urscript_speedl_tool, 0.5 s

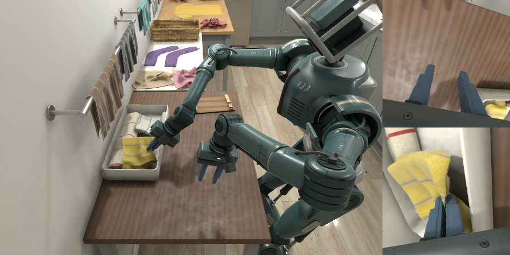R -174 762 866, -66 75 0, 75 66 0, 3. L 41 666 616, -26 97 -1, -97 -26 0, 34. Base. Camera 819, -1 61 80, 100 2 0

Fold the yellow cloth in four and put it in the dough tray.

speedl(in_tool([0.001, -0.019, -0.003, 0.00, 0.00, 0.00]), a=5) # right
rq_move(190) # right
speedl(in_tool([0.000, 0.000, 0.000, 0.00, 0.00, 0.00]), a=5) # left
rq_move(176) # left
set_base([0.000, 0.000, 0.000])
